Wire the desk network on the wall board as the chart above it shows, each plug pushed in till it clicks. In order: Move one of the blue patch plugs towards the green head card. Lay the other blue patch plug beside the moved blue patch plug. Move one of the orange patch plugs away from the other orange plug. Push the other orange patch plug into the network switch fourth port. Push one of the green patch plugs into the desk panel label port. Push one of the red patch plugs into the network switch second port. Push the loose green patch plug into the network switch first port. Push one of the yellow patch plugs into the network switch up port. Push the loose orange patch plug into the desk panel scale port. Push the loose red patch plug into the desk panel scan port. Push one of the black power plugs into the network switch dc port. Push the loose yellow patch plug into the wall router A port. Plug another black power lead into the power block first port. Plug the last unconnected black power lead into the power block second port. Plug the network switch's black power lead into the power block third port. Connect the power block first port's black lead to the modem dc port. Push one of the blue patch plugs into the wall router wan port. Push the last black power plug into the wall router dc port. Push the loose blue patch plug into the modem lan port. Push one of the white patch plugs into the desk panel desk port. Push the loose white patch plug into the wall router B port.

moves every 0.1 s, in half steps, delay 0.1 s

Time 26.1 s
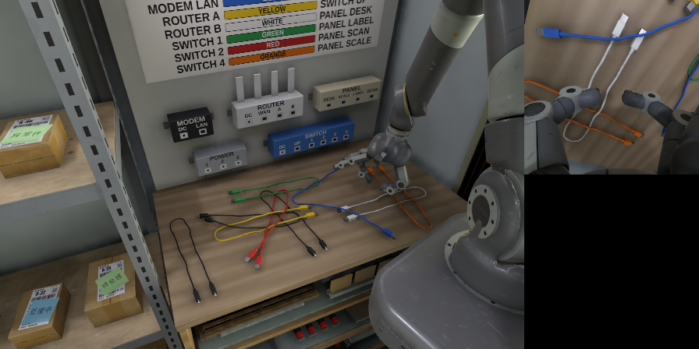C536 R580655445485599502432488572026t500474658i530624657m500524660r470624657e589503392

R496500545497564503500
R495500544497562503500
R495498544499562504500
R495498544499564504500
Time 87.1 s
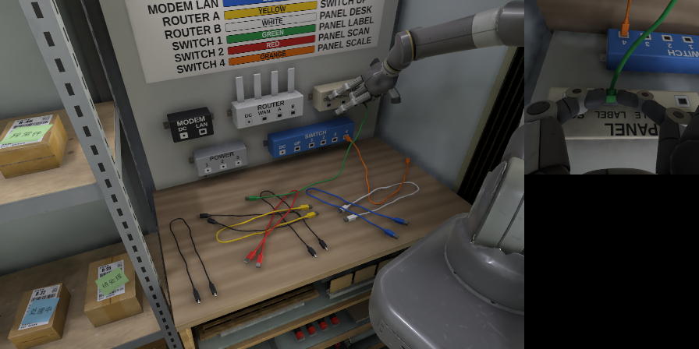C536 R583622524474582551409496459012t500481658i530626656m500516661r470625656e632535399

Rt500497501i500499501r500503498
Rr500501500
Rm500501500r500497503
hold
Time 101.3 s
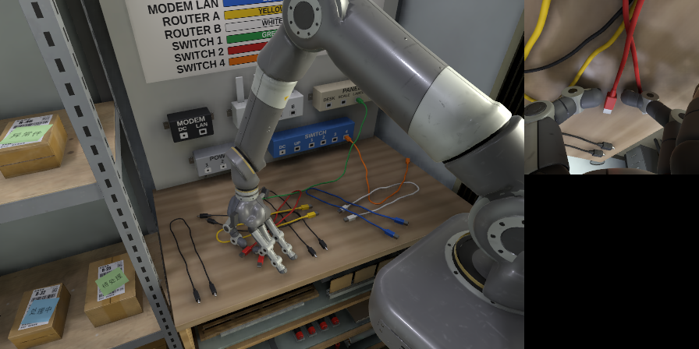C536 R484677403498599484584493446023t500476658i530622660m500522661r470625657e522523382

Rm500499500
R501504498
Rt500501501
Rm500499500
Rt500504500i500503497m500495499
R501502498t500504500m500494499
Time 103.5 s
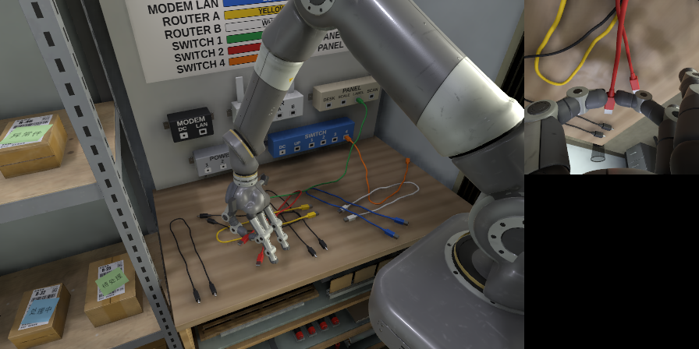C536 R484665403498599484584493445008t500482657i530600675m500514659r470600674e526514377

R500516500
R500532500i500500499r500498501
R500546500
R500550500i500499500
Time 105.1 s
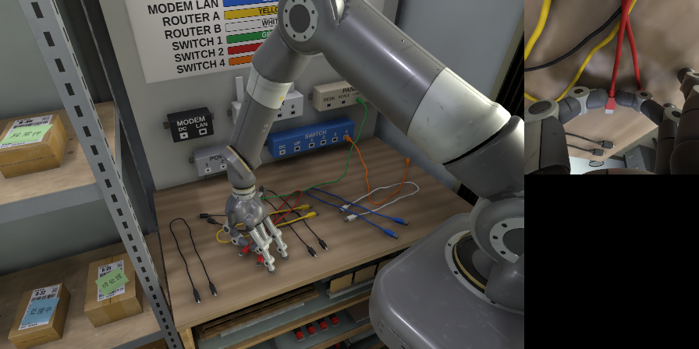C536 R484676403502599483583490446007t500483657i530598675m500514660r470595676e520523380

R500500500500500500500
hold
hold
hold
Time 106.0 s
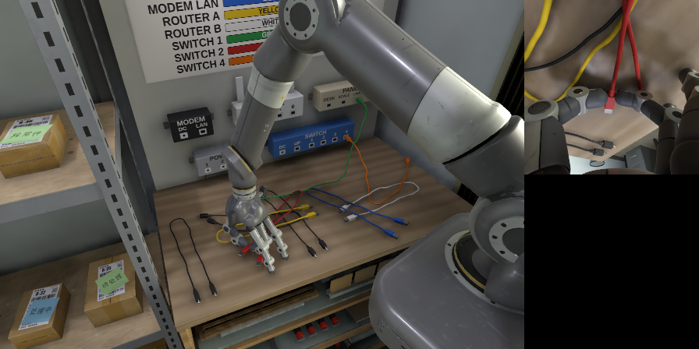C536 R484676403500599484583491446010t500482657i530600674m500515660r470595676e521523380

R503508499501500504500t500496499m500503499
Rt500495500i500509495m500505500r500512494
Rt500497500i500511494r500517491
Ri500517489r500520487
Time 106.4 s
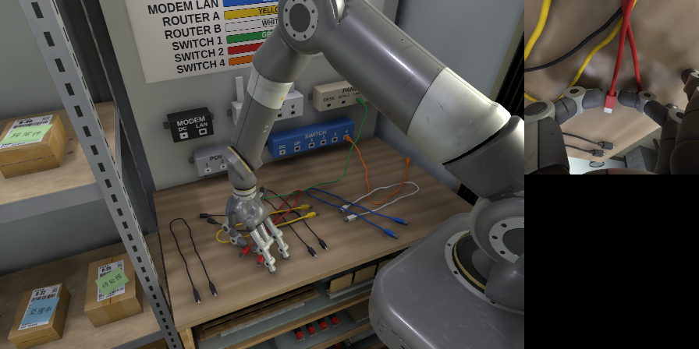C536 R484676403501599484583491446018t500478657i530605671m500519660r470601674e521523380

Ri500517488r500515489
Rt500500501i500514489r500513490
Ri500507494
Rr500506495
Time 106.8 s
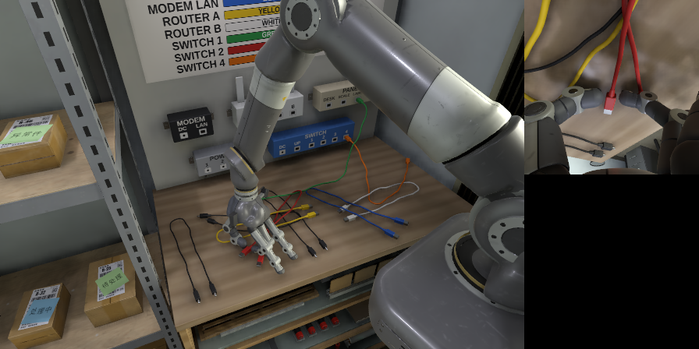C536 R484677403499599485584492446020t500477658i530624658m500520660r470621660e521523381

R500504500i500502498m500502501
R500506500
Ri500504496
Rm500502501
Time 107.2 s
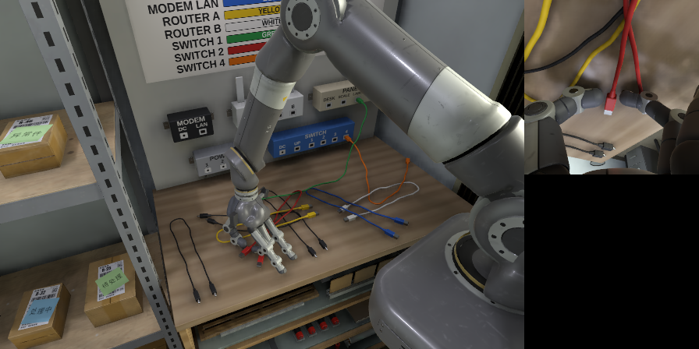C536 R484677403499599485584493446020t500477658i530622659m500521660r470624657e522523381

R501504498
Ri500504496
Rt500499500
R501498496
R499490496
R497472497
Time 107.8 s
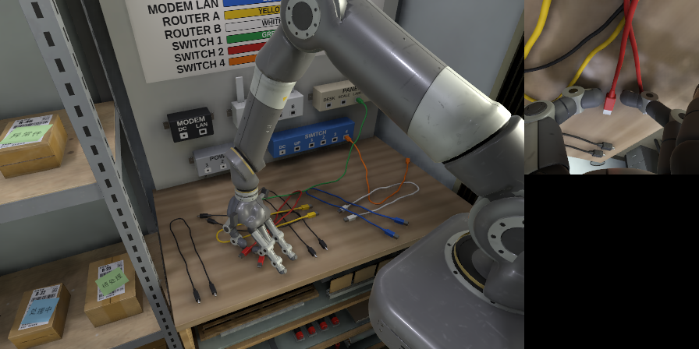C536 R484677403499599484584493446022t500477658i530622659m500522660r470624657e522523381

R495456494m500499500
R495450494
R495452494
R497462495
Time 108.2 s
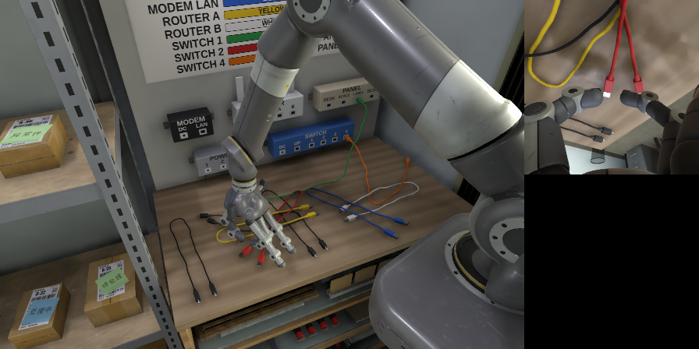C536 R483667401498599485584493445021t500477657i530622659m500521660r470624657e524516377

R499474497
R498488499
hold
R500500500
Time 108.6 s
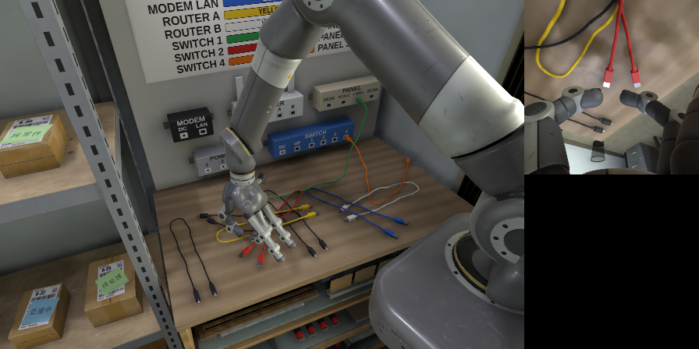C536 R483662401498599485584493445021t500477657i530622659m500521660r470624657e525512374

hold
hold
R500510500500504500500
R501522503500508500500
R501540504498512499500
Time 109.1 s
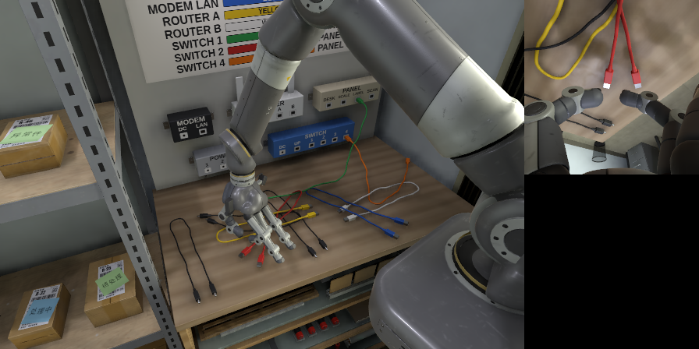C536 R483664401498599485582493444021t500477657i530622659m500521660r470624657e525513374

R503552505498516499500
R503550505498514499500
R501540503500510500500
R499526502
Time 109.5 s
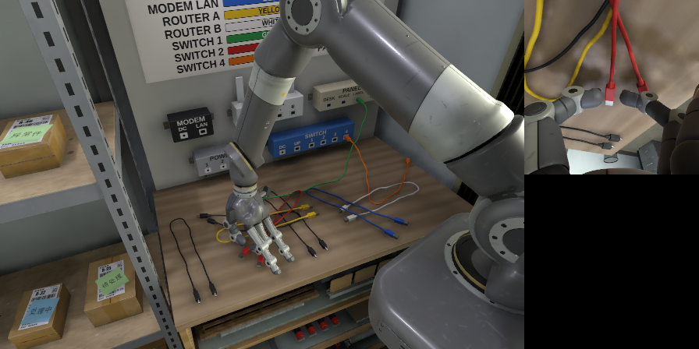C536 R483674402498599483576491436021t500477657i530622659m500521660r470624657e521520379

R500514500e490510499
R500506500e493504496
R503504499500500500500
hold
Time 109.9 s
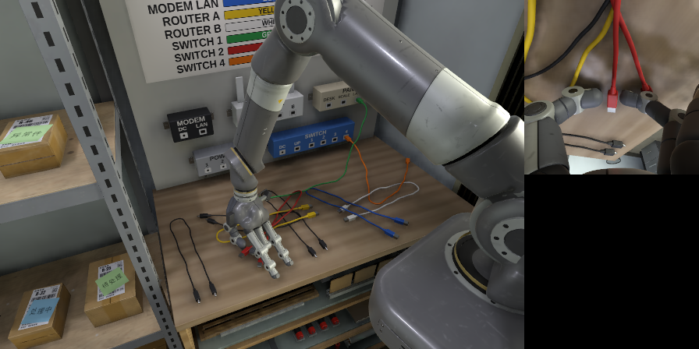C536 R483677402497599484575491435020t500477657i530622659m500520660r470624657e519523379

Rt500500501m500501500
hold
Rt500502501i500503497m500498500
Rt500505500m500496500
hold
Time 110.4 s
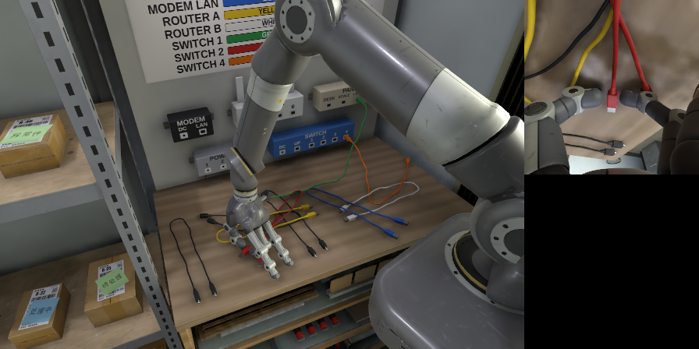C536 R483677402497599484575492435019t500478658i530622660m500520660r470624657e519523379

Rt500504500m500495500
Rt500503500
Rt500503500m500496500
Rt500504497i500502498m500491495r500498502
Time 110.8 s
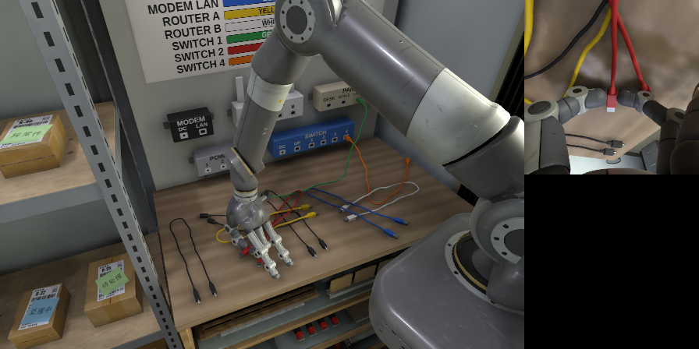C536 R483677402497599483575491434012t500482658i530621660m500517660r470624657e519523379

Rt500511492i500499501m500479487r500494505
Rt500518488i500495504m500470479r500493506
R502496501i500493505r500492506
R502488501t500518490i500492506m500470480r500492506
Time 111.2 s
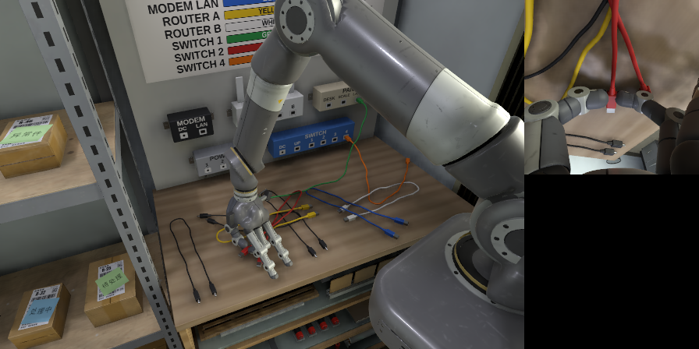C536 R483677402498599483575491434008t500484656i530617663m500515658r470619662e519523379

R500468500t500516491i500492506m500473483r500492506
R500448500t500512493i500492505m500477486r500492505
R500450500t500509495i500492505m500482490r500492505
R500462500t500508496m500484491r500492505
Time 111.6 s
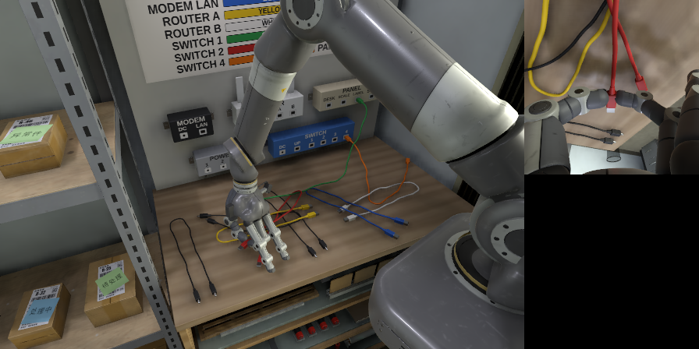C536 R483669402497599484575492434007t500484656i530607671m500515659r470609669e521518376

R500478500i500494503r500492505
Rt500507496m500486492r500492504
Rr500492504
Ri500496502r500494503
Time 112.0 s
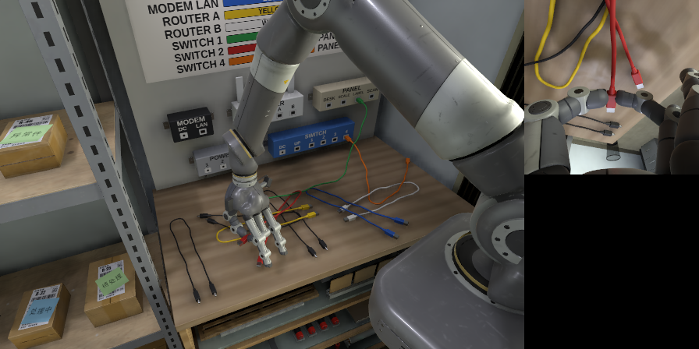C536 R483665402497599484575491435008t500483657i530600674m500515659r470599674e523514374

R499500502
R503506505
R506516508
R509530511502500501500
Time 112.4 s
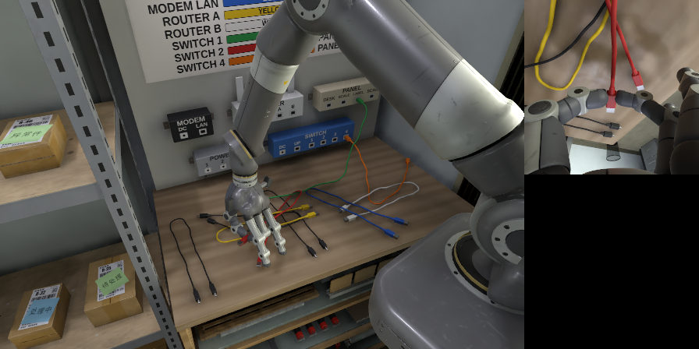C536 R484666402497599484575491435008t500483657i530598676m500515659r470595676e523515374

R511540512
R510540509501500503500
R505536504
R504524501t500509495i500499500m500483490
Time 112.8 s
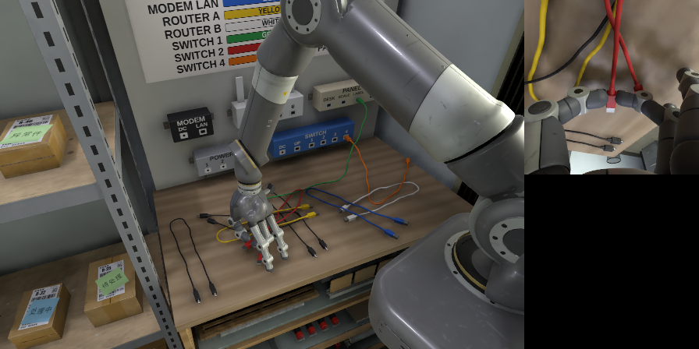C536 R485674405496599485575493434008t500483657i530597676m500514659r470595676e522520378

R500514500t500509496m500484491r500499500
R501512498t500510495i500497501m500481489
Rt500513493i500495502m500478486
Rt500514492m500475484
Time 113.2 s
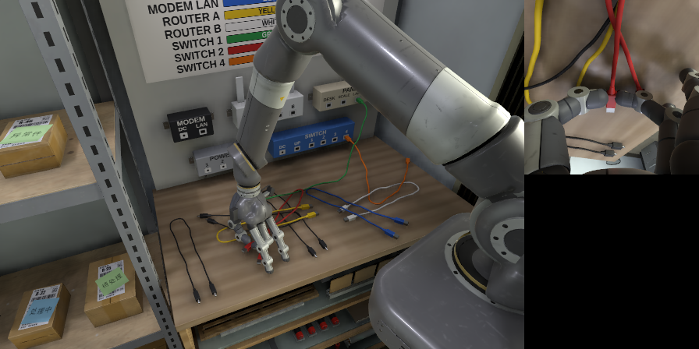C536 R485676405498599484575491435008t500483657i530600674m500514659r470594677e520522379

Rt500516490m500473481r500501500
R500500500500500500500t500518489m500470478
hold
hold
hold
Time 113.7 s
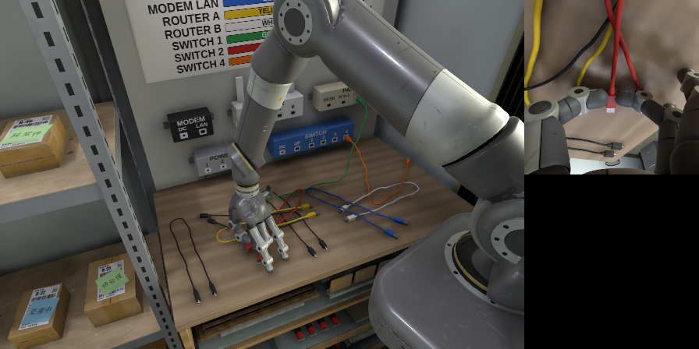C536 R485676405500599483575489435007t500484656i530598675m500514659r470595676e519523378

hold
hold
R500500500500500500500
hold
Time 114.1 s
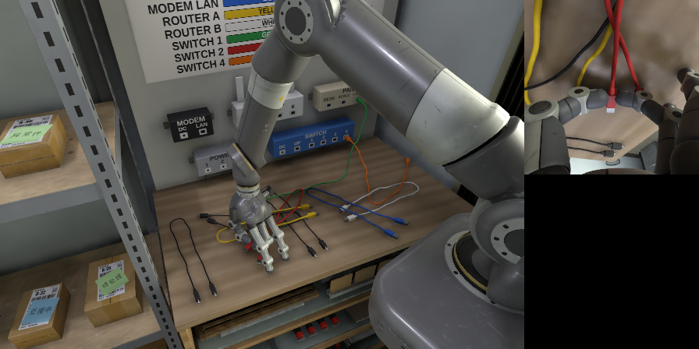C536 R485676405500599483575489435007t500484656i530597675m500514659r470595676e519523379

hold
hold
R500502500501500503500t500512493i500498501m500479487
R500506500503500505500t500503499i500499500m500494498
R503508499504500508500t500499500i500499500m500501500
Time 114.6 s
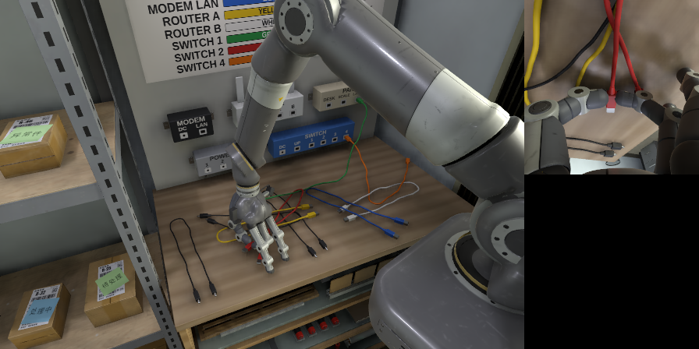C536 R485676405500599483575489435007t500484656i530597675m500514659r470595676e519523378

Rt500497500i500499501m500502500
Rt500496499m500503499
R503508499t500496499m500503499
Ri500497502
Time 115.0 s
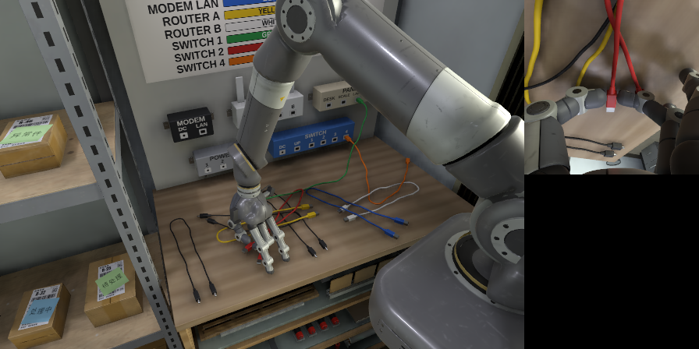C536 R485676405498599484575491435013t500481657i530600673m500517660r470595676e520522379

Ri500496502
Ri500495502
R503508499i500495502
R503510499i500494503
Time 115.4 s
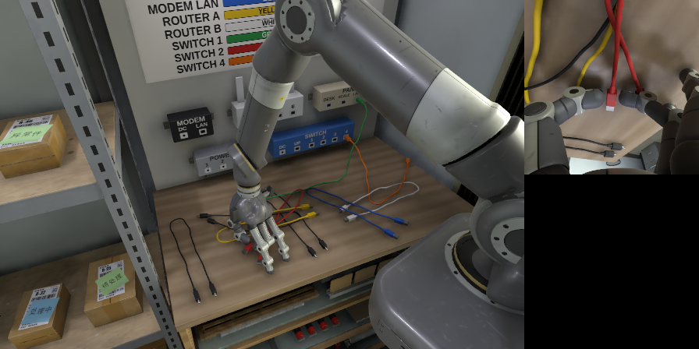C536 R485676405499599484575491435018t500478656i530600673m500519659r470595676e519522379

hold
R503510499i500493504
Ri500492504
R503510499502500507500
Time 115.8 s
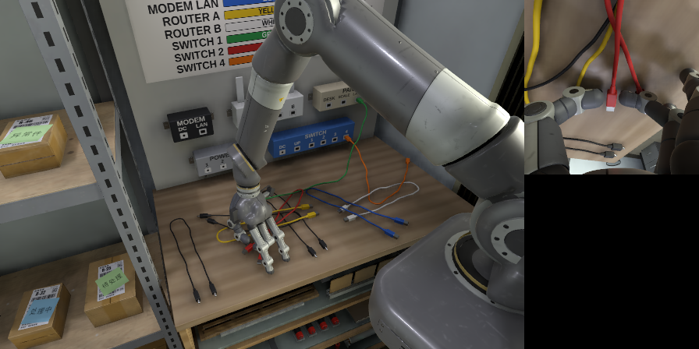C536 R485676405499599484575490434018t500478656i530600673m500519659r470595676e519523379

Ri500491504
hold
Ri500490505
R501508498t500504502i500523486m500496501r500530480
R501504498i500524484
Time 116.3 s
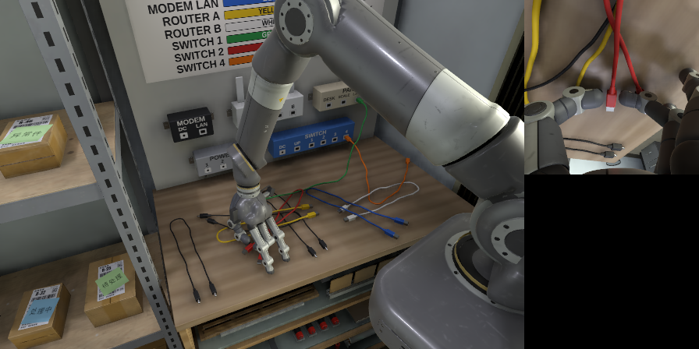C536 R486676405499599484575490434018t500478656i530600673m500519659r470595676e519523379

R503500499i500522485m500496501
R503498499t500504501m500496501
R500496500t500504497i500502498m500493496r500501499
R498490499t500511493i500497503m500481488r500495505
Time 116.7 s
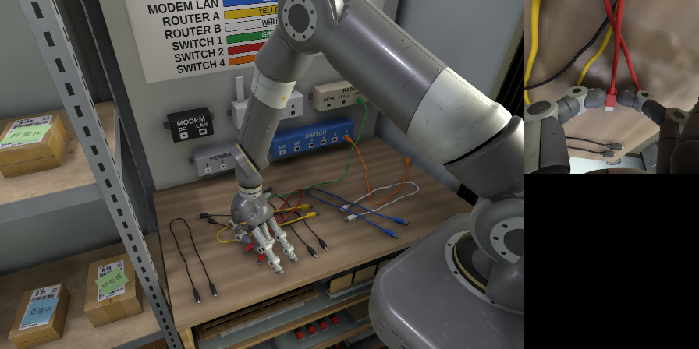C536 R486676405497599484575492434011t500481658i530624658m500515660r470624657e521522379

R500480500t500518488i500493506m500471479r500493506
R500464500t500518488i500492506m500471479r500492506
R500456500t500519488i500492506m500469478r500492506
R500458500t500519489i500492506r500492506
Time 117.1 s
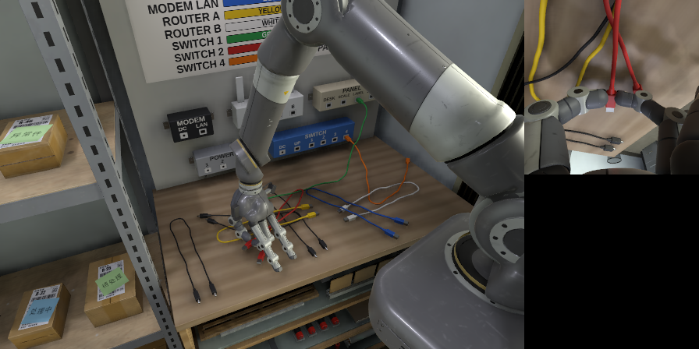C536 R486672405496599485575493434007t500483656i530618663m500514659r470617663e522518378

R502472501i500492505r500492505
R502488501i500492505r500492505
Ri500492505r500492505
Ri500492505m500469477r500492505
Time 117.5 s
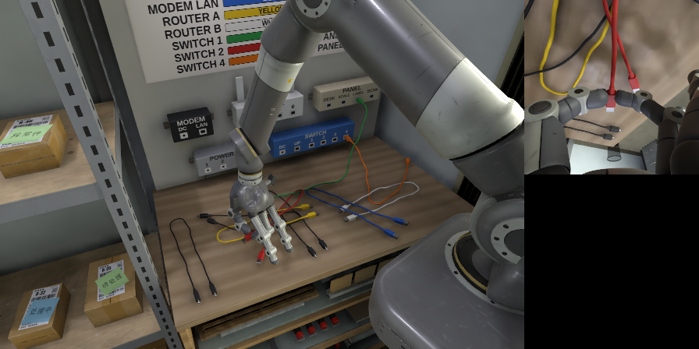C536 R486665405496599485575493434007t500484657i530608670m500514660r470608669e524514375

Ri500492504r500492505
Ri500513491r500512492
Ri500519487r500519487
Ri500519487r500519487
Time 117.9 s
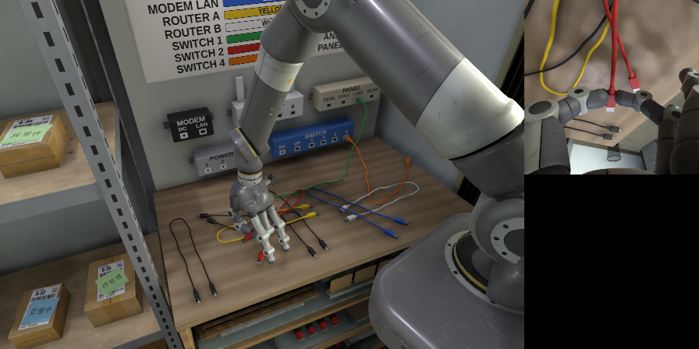C536 R486665405496599485575493434007t500484657i530602673m500514660r470602673e524514375

Ri500514489r500515488
R500498500
hold
hold
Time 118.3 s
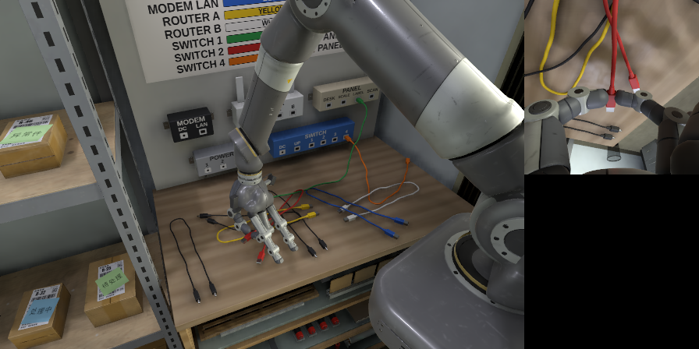C536 R486665405496599485575493434007t500484657i530624657m500514660r470624657e524514375

hold
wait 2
R508488502500490500500
R517474505500478500500
R532454510500464500500
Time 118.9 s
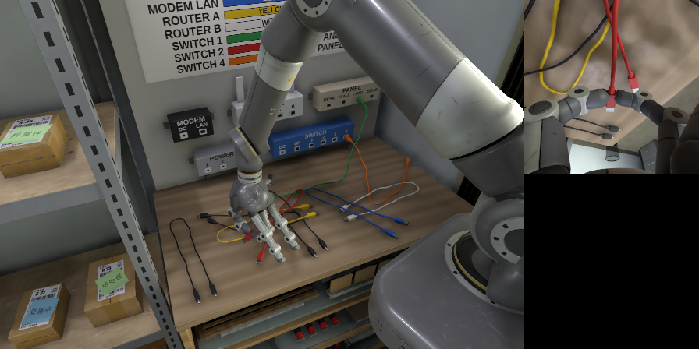C536 R486664405497599485577493437007t500484657i530626656m500514660r470626656e525513375

R543438516500450500500
R551426518500440500500
R557422520501434498500e557454491
R561430525499432497500
